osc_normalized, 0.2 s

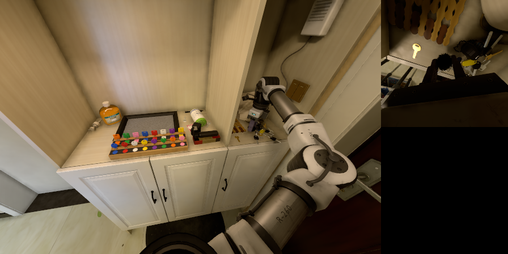R 699 -443 50, 1 0 -100, 55 -83 1, 33. Base. Head -12 38. Camera 255 -18 460, 77 -17 -61, -21 -98 0

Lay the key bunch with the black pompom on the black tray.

[-0.037, -0.023, 0.192, 0.000, 0.000, 0.000, 0.99, 0.000, 0.000, 0.000, 0.000, 0.000]
